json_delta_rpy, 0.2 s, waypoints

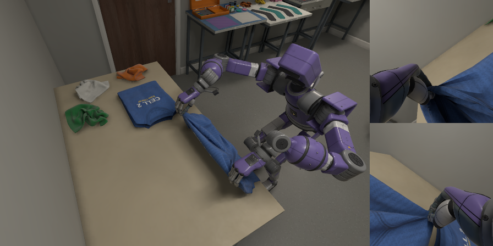R 698 -198 938, 26 0 -97, 97 1 26, 0, tips 15 46 121, 19 58 125, 5 59 126, -13 53 122. L 697 225 938, 26 1 -97, -97 0 -26, 0, tips 14 -46 121, 16 -60 126, 3 -57 124, -13 -53 122. Base. Camera 1081 490 1697, -34 -59 -73, -88 48 2

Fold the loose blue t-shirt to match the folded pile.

{"right": {"position": {"x": -0.1, "y": -0.3, "z": 0.2}, "thumb": {"thumb_x": 4.3, "thumb_y": 25.6, "thumb_z": -14.3}, "index": {"index_x": 0.5, "index_y": -21.4, "index_z": -10.0}, "middle": {"middle_x": 0.3, "middle_y": -12.6, "middle_z": -6.3}, "ring": {"ring_x": 0.0, "ring_y": -0.1, "ring_z": 0.0}}, "left": {"position": {"x": -0.3, "y": 0.4, "z": 0.5}, "grip": 0.01, "thumb": {"thumb_x": 5.1, "thumb_y": -27.1, "thumb_z": -16.1}, "index": {"index_x": 4.0, "index_y": 24.4, "index_z": -10.3}, "middle": {"middle_x": 1.1, "middle_y": 8.2, "middle_z": -4.2}, "ring": {"ring_x": 0.0, "ring_y": -0.8, "ring_z": 0.0}}, "base": {"forward": 15.5, "left": 0.0, "turn_left": 0.0}}
